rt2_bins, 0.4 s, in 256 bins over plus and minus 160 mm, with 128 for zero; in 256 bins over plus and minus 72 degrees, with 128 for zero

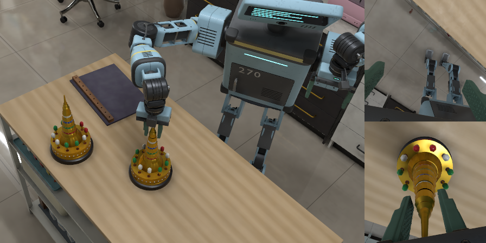R 575 -289 232, 0 0 -100, -17 99 0, 35. L 364 233 428, 0 0 -100, 0 -100 0, 110. Base. Camera 1525 57 1356, -67 -17 -72, -34 94 9

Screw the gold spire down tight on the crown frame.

0 128 128 128 128 128 138 173 128 128 128 128 128 128 0 128 128 128
